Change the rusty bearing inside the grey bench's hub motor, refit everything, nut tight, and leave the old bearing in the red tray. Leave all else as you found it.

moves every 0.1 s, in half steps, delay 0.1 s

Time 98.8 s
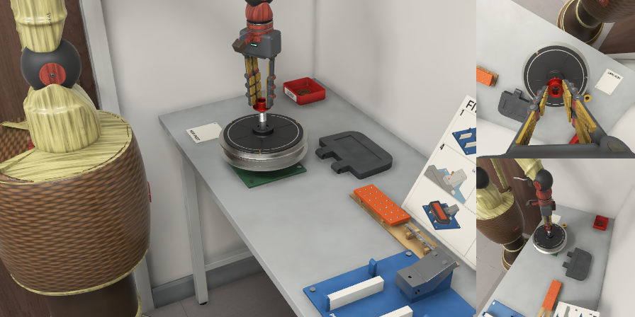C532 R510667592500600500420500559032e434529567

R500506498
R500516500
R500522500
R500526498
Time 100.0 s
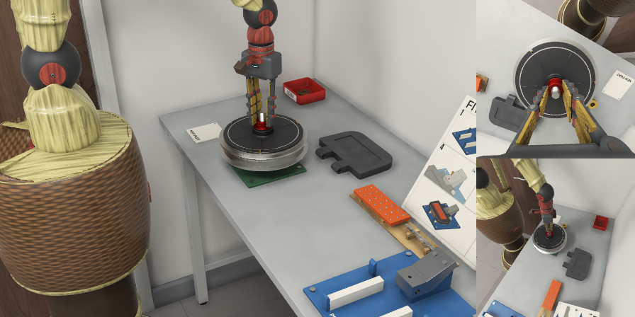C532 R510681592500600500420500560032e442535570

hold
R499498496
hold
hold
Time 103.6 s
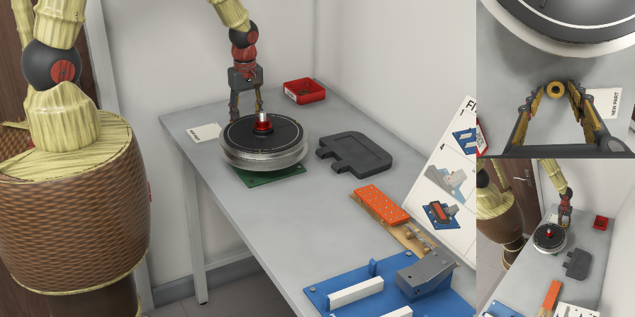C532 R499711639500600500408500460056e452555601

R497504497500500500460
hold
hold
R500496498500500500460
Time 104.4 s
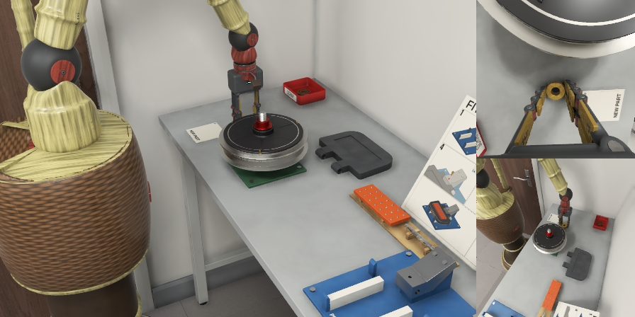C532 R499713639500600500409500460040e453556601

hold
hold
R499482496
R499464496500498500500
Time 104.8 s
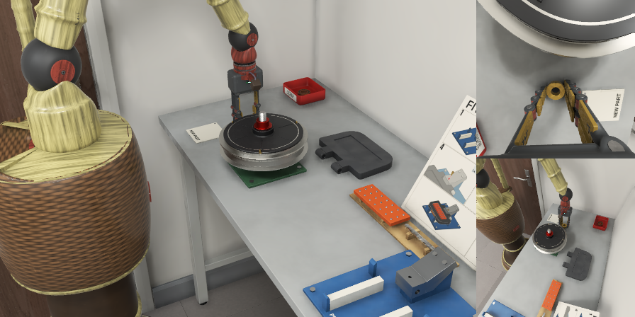C532 R499713639500600500409500460040e453556601

R500438498502490500500
R498418498500480500500
R500402498500472500500
R500396498500464500500
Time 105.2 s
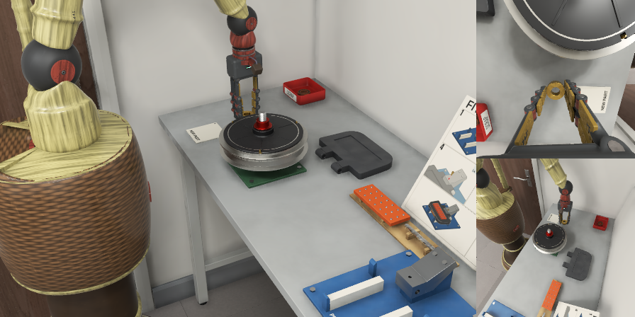C532 R499699639501600500413501450040e448549597

R500396492500462500500
R503396485498462502500
R506402470498462502500
R511408455500460500500
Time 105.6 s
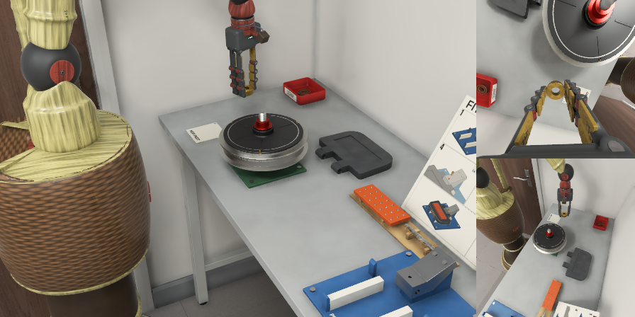C532 R499677636500600500431500428040e439537590

R514428432500460500500
R516448415500462500500
R521474406500462500500
R522490401498462500500
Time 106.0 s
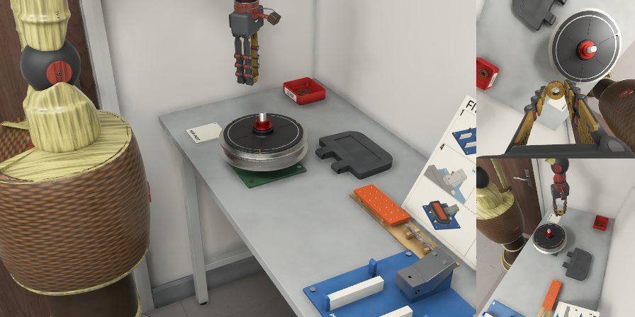C532 R503664621500600501455501411040e432529578

R521498399498462500500
R519504400498462500500
R517514408498460498500
R514522423498462498500
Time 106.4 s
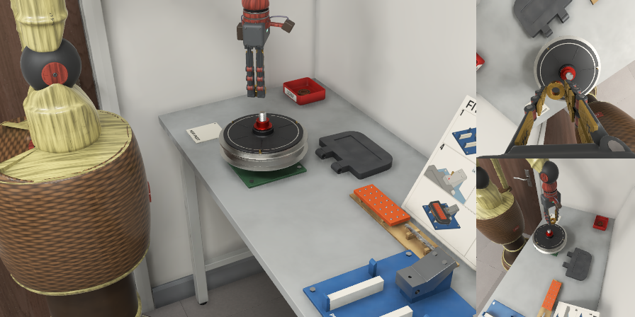C532 R508664600500600501482501402040e432528570

R508526453500468498500
R504522481500476500500
R499512494498486500500
R498502498
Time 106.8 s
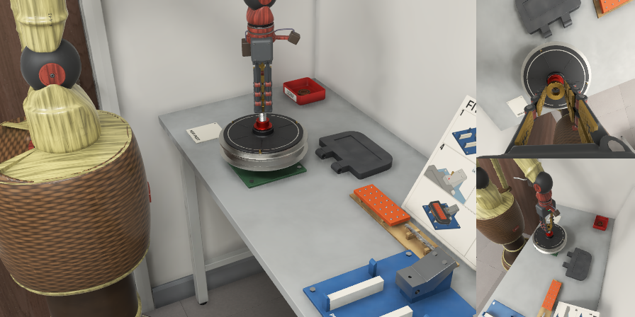C532 R510670592500600501504501400040e436529567

hold
hold
R499504496
R498514498
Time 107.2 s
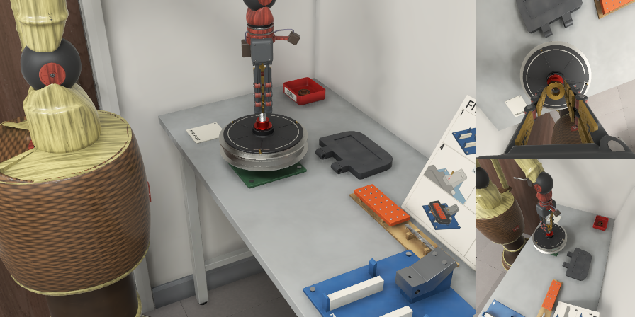C532 R510670592500600500505500400040e436530568

R498518500
R498518498
R500516498
R498512498
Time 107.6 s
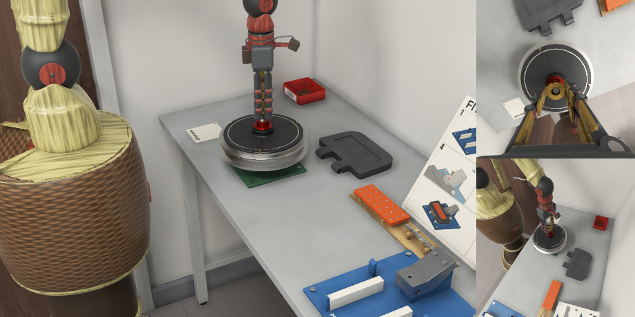C532 R510675592499600500505500400040e439531568

R498504498
hold
hold
R500500498502530500500
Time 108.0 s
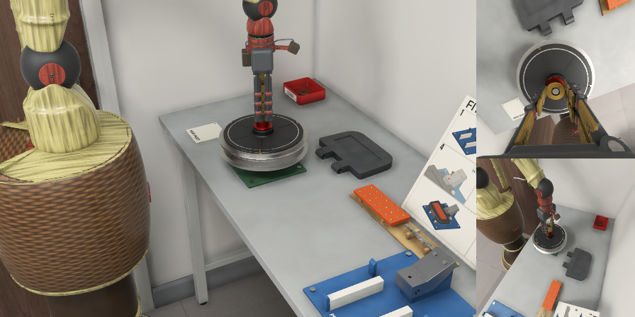C532 R510676592500600500505500400040e440532569

R500500498502564498500
R500500498500588498500
R500500500500602500500
R500500500502608500500
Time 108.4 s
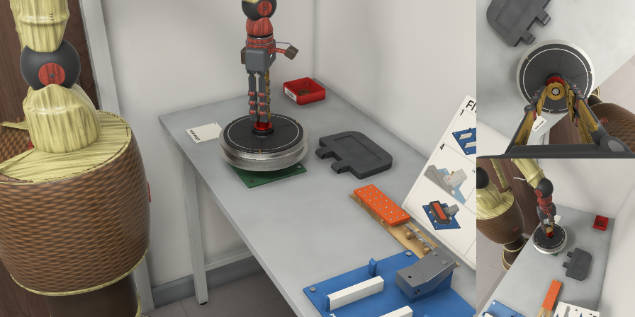C532 R510676592500600500456500410040e439532569

R500500500500608500500
R500500500500608500500
R500500500500608498500
R500500500500608498500
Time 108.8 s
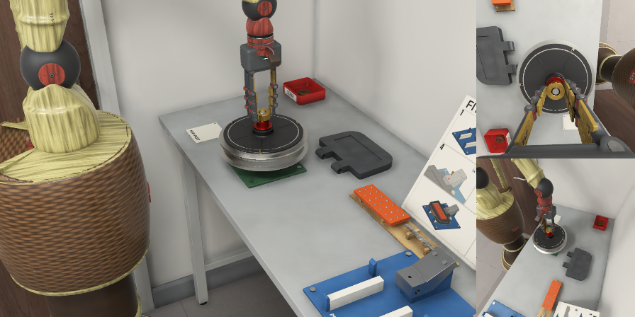C532 R510676592500600500405500469040e440532569

R500500500502608500500
R500500500502608498500
R500500500500608498500
R500500500500608498500
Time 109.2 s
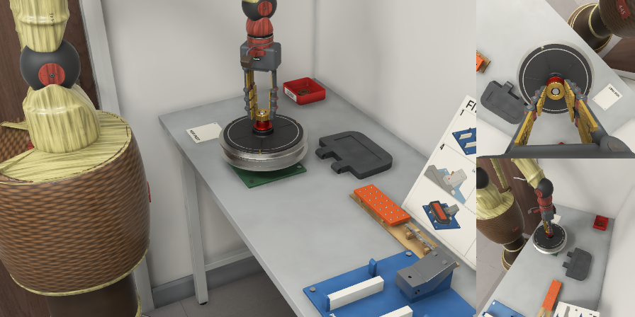C532 R510676592500600500412500547040e440532569

R500500500500608498500
R500500500500608498500
R500500500500608498500
R500500498500608498500
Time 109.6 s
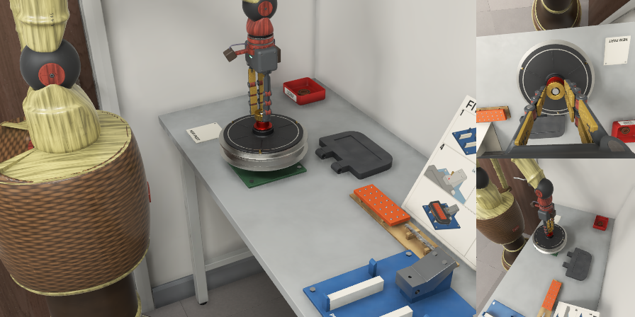C532 R509676592500600500472500596040e440532569

R500500498498608498500
R500500498498608500500
R500500498498608500500
R500500498500608500500
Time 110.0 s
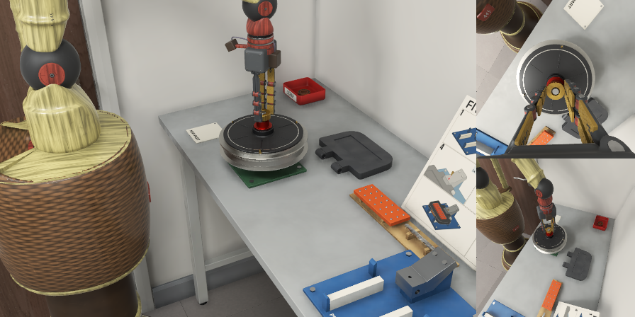C532 R509676592500600500550500587040e440532569

R500500498500608500500
R500498498498608500500
R500498498498608500500
R500498498500608500500
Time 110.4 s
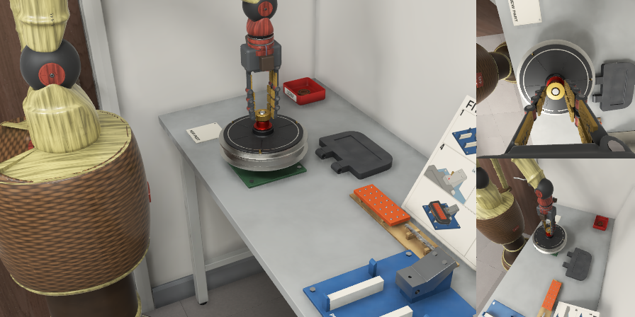C532 R510676592500600500597500524040e440532569

R500498498500608500500
R500498498500608500500
R500498498500606500500
R500498498500590500500
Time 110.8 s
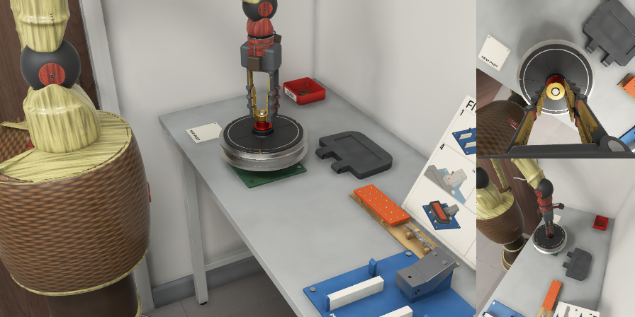C532 R510676592500600500585500447040e440532569

R500498498500570500510
R500498498500546500500
R500498498500524500500
R500498498500510500500
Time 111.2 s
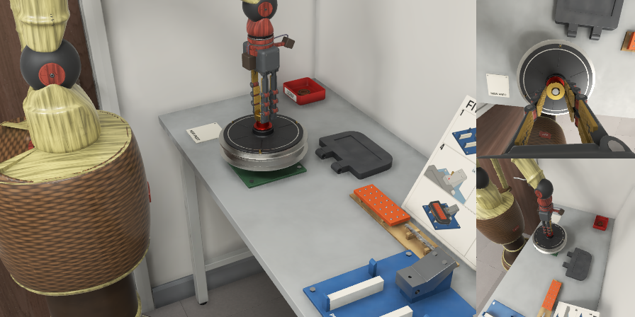C532 R510676592500600501553501415040e440532569

hold
hold
hold
hold
